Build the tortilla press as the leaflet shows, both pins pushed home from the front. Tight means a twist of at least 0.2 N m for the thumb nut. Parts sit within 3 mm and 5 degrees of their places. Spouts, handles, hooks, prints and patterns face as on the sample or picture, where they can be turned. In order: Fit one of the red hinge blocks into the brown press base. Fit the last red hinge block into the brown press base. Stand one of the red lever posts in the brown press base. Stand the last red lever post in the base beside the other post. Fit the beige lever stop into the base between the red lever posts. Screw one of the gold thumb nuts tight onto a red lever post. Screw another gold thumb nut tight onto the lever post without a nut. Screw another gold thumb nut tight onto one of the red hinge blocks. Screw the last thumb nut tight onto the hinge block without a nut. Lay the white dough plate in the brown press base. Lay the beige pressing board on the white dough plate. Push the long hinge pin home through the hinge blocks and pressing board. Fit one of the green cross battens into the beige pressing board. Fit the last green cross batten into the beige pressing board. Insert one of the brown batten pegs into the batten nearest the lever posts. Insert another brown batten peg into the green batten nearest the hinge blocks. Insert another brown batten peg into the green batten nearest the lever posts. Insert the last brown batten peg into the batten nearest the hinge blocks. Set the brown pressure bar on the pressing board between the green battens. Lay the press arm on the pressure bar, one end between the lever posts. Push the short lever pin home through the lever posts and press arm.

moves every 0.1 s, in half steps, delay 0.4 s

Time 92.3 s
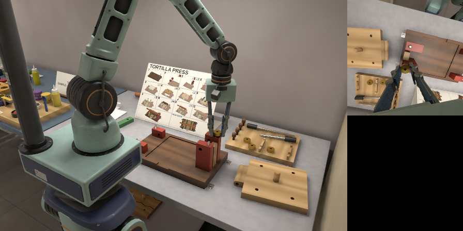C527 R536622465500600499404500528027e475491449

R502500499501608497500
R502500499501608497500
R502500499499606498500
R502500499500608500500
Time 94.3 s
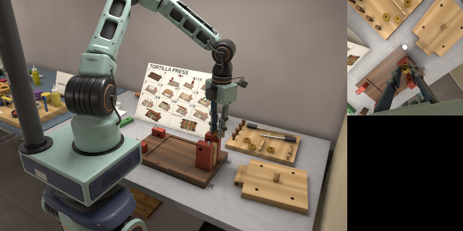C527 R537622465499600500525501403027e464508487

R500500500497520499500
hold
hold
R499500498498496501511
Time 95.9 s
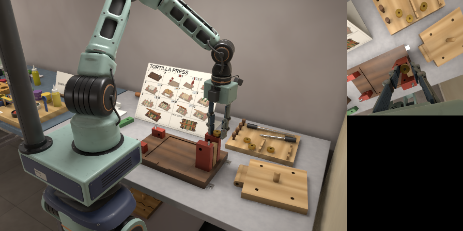C527 R537622465500600500588500452039e466501478

R500500500500396500500
R500500500500394500500
R500500500500392500500
R500500500500394500500
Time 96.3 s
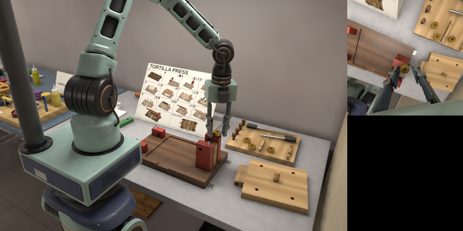C527 R537622465500600500595500530039e468497470

R500500500500394500500
R500500500500396500500
R500498500499396498500
R500500500499394498500
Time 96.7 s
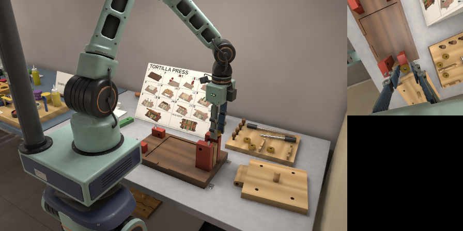C527 R537622465500600500534500594039e471493462

R498500501498394501500
R500500500498396501500
R500500500500394500500
R500500500500394500500e505498482
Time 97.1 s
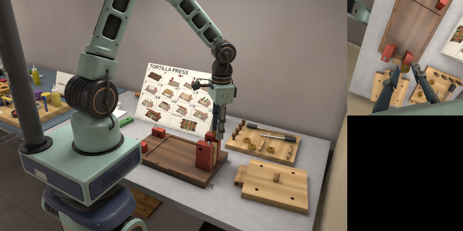C527 R536622465501600500465500594039e473492455

R500500500500392500500
R500500500500394500500
R500500500500394500500
R500500500498394501500
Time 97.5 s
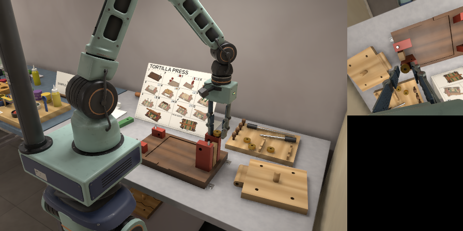C527 R536622465500600500408500540039e475491450

R500500500499394498500
R500500500500394500500
R499500498500402500500
R500500500500440500500
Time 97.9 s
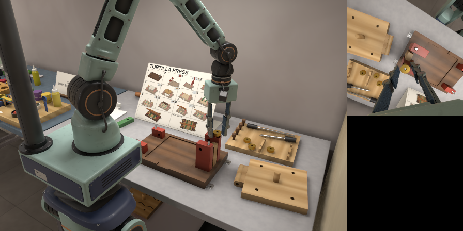C527 R536622465500600500408500461039e477491446

R500500500500480500500
hold
hold
R500500500500504500480
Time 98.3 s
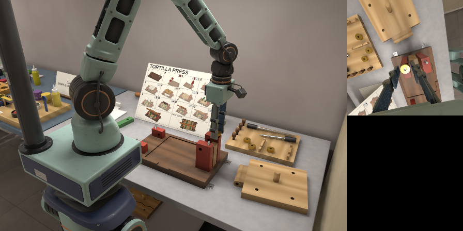C527 R536622465500600500451500413039e478490442

R500500500500514500500
R500500500500550500500
R500500500500588500500
R500500500500604500500
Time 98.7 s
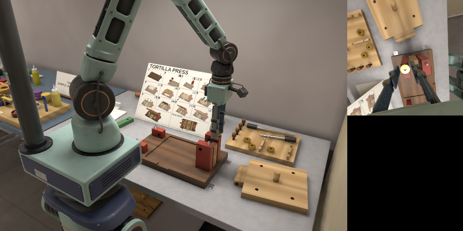C527 R536622465500600500452500412037e478490442

R500500500500608500500
R500500500500608500500e490502525
R501500502502606499500
R501500502502606499500
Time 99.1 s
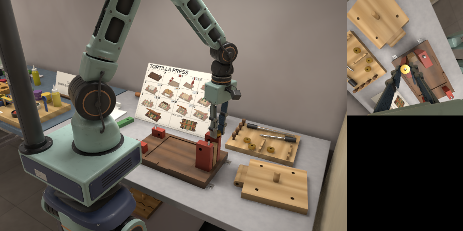C527 R536622465500600500413500451028e477490445

R501500502502606499500
R501500502502606499500
R503500501502608499500
R503500501502608499500
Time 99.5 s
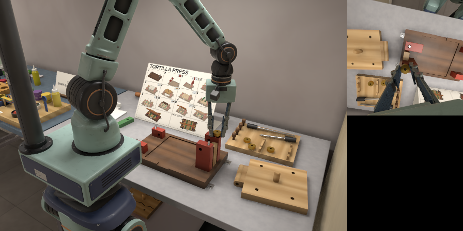C527 R536622465500600500408500540028e475491450

R503500501502608499500
R503500501502606499500e489508531
R503500501502606499500
R502500499502606499500
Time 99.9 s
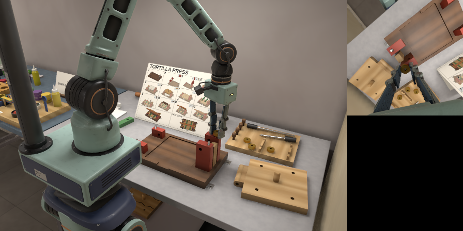C527 R536622465500600500467500594028e473492455

R502500499502608499500
R502500499502608499500
R502500499502606499500
R502500499501606497500
